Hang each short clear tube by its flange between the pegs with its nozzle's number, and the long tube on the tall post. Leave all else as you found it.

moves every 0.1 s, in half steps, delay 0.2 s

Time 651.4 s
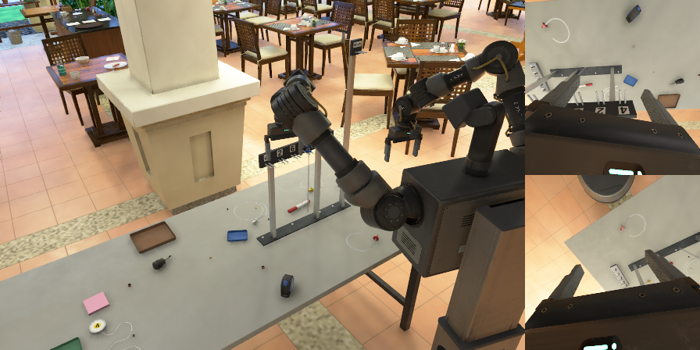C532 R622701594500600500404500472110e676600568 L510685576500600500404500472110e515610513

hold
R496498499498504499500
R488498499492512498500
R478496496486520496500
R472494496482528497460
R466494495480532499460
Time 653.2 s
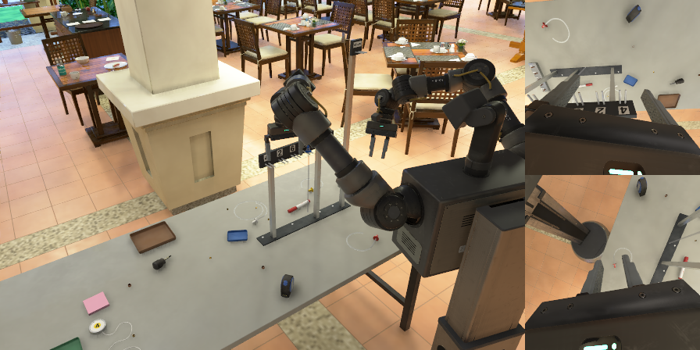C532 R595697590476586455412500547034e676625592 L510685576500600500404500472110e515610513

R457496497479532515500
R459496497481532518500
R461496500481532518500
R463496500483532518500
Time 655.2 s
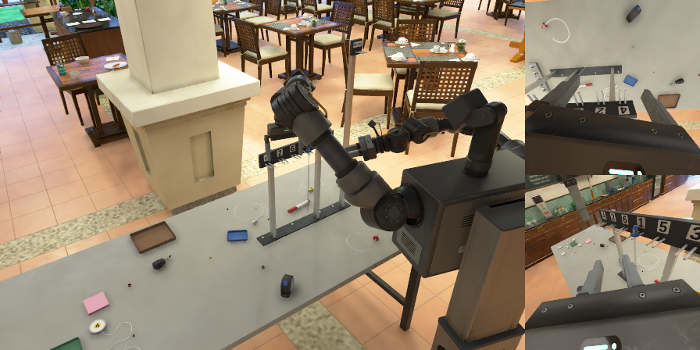C532 R560693593403523510511500599034e687671610 L510685576500600500404500472110e516610513

R468496504504538516500
R465496501505538514500
R463496500505540512500
R463496498504538507500
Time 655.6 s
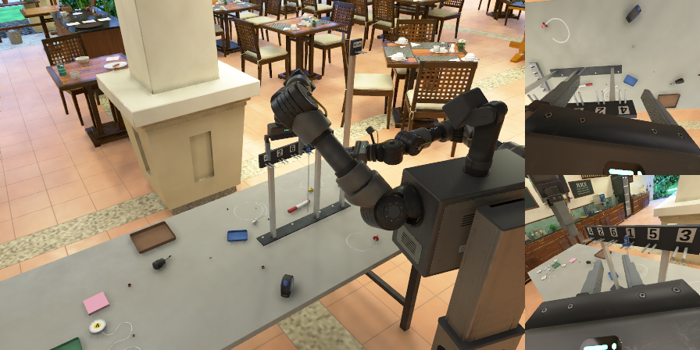C532 R554692594407513535536500593034e674678608 L510685576500600500404500473110e515610513

R466496497503534505500
R472496496501526502500
R478498496502520501500
R486498498500514500500
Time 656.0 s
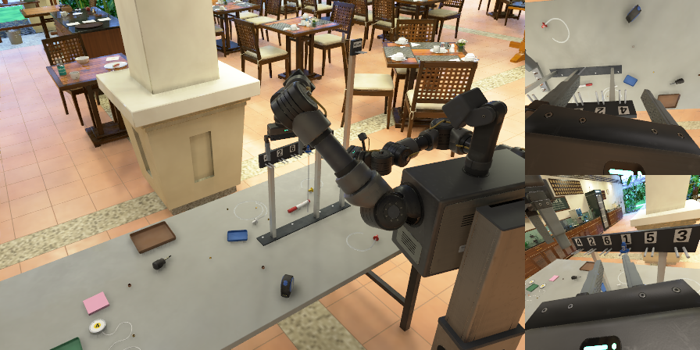C532 R547692593418508556556500583034e659681602 L510685576500600500404500472110e515610513

R494498498500506500500
hold
hold
hold
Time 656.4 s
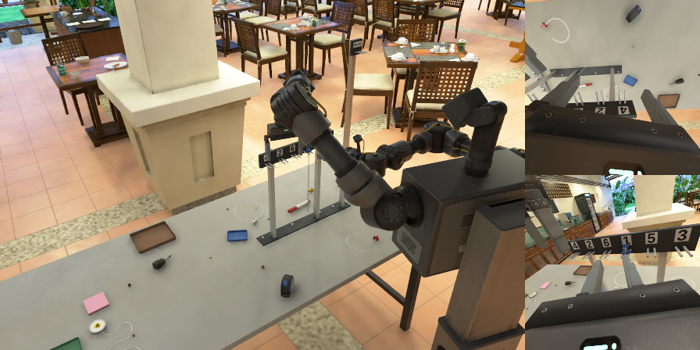C532 R545691593421508561561500579034e655682600 L510685576500600500404500472110e515610513

R499500504
R492504523
R483510545
R477512562
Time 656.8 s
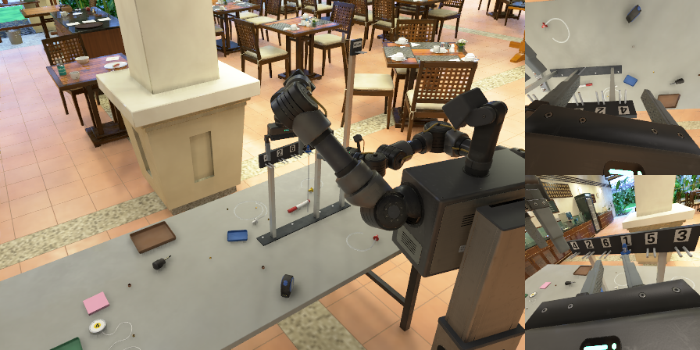C532 R544692595421508561561500579034e655682600 L510685576500600500404500472110e515610513

R474512565
R466510555
R462506541
R463504527
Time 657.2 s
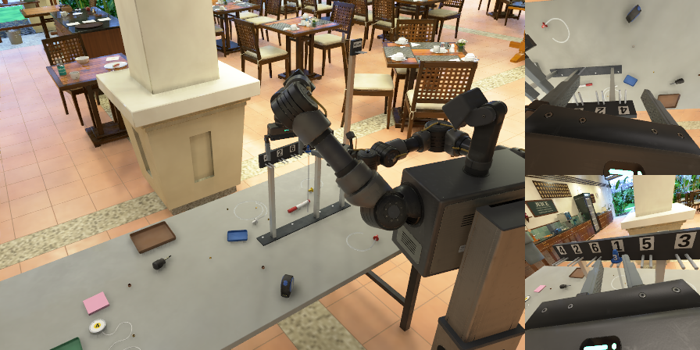C532 R539694607421508561561500579034e655681600 L510685577500600500404500472110e515610513

R472502519
R485502510
hold
hold
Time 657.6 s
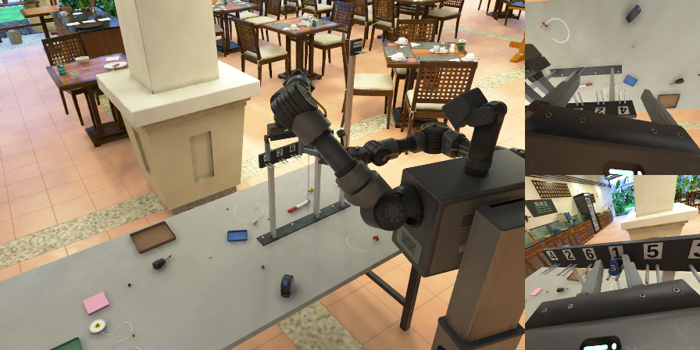C532 R533695612421508561561500579034e651682598 L510685576500600500404500472110e515610513

R502498499500500500466
hold
R500500500
hold
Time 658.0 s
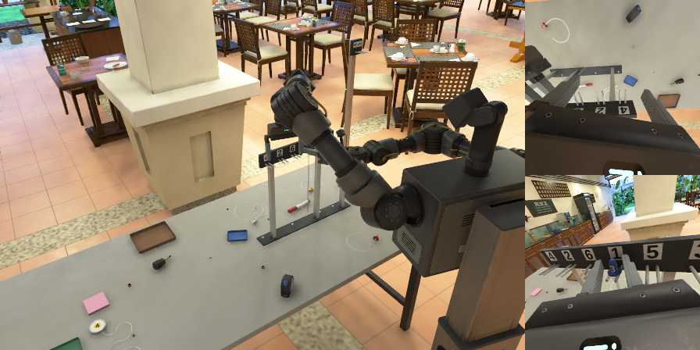C532 R533695612421508561561500579034e651682598 L510685576500600500404500472110e515610513

R500500500
hold
hold
hold
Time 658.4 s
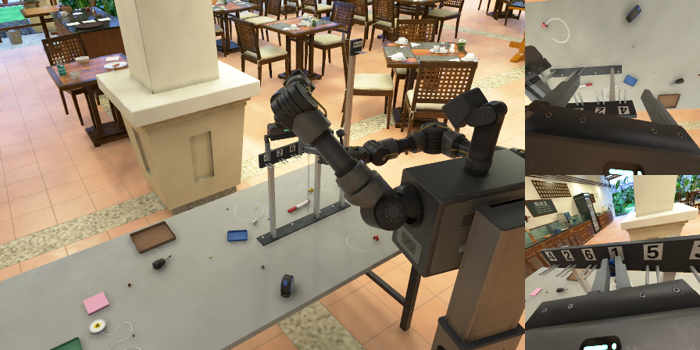C532 R533695612421508561561500579011e651682598 L510685576500600500404500472110e515610513

R507494489
R515488475
R528484460
R536486452
R547490451500502500500
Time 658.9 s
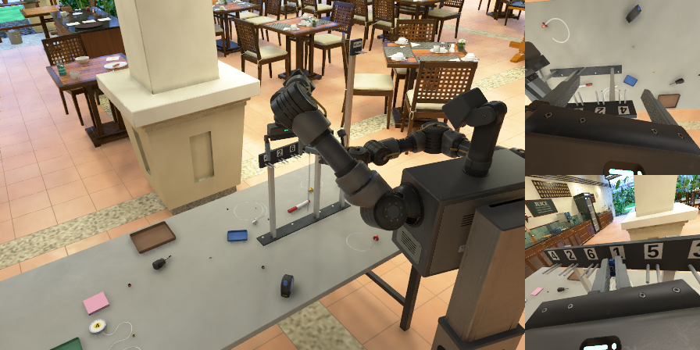C532 R534693609421508561561500579011e652681598 L510685576500600500404500472110e515610513

R553490457500504500500
R563492474500506500500
R571492490500510500500
R570496509502514501500
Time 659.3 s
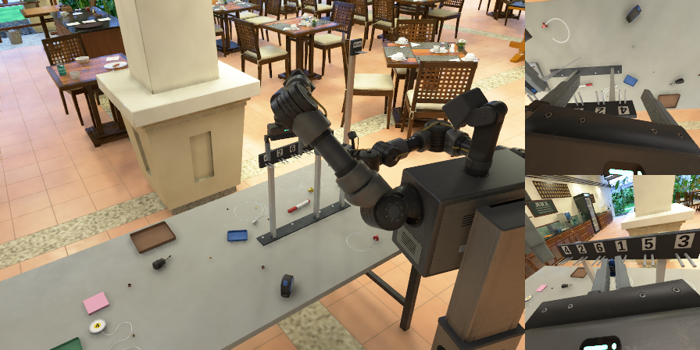C532 R544691599422508562562500578011e657681601 L510685576500600500404500472110e515610513

R563498519502516501500
R553502535502518501500
R546504546500520500500
R540504552500520500500
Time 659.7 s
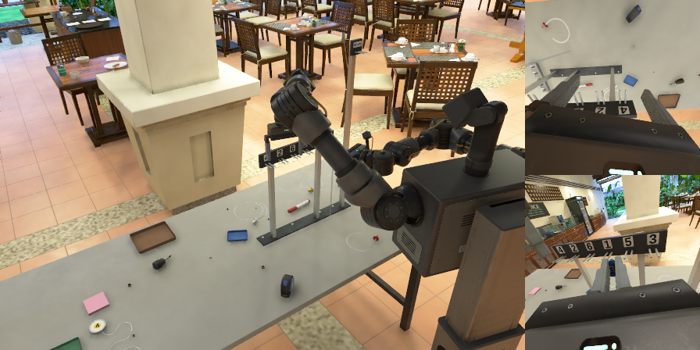C532 R558690601428508569569500572011e664680604 L510685576500600500404500472110e515610513

R535504553498520499500
R527500551500518500500
R516500542502514501500
R506500524
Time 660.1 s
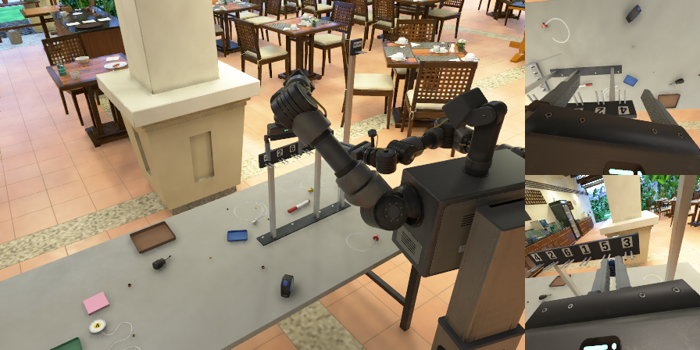C532 R565691611438508578578500562011e668682606 L510685576500600500404500472110e515610513

hold
hold
R502500499
hold
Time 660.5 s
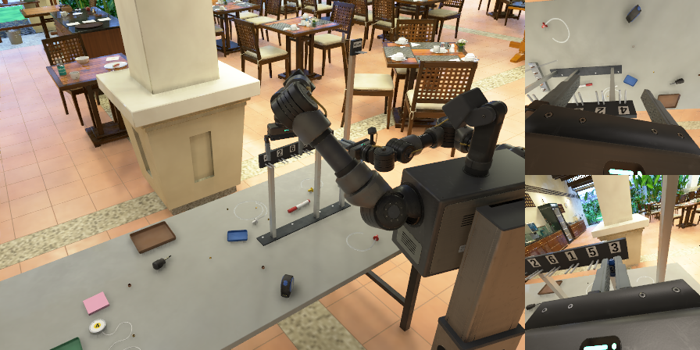C532 R566691616441507581581499559011e668680606 L510685576500600500404500472110e515610513

hold
hold
hold
hold
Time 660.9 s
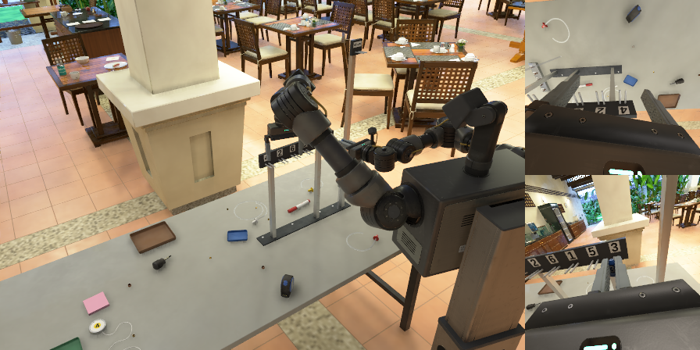C532 R567691616441507581581499559011e668680606 L510685576500600500404500472110e515610513

hold
hold
hold
hold
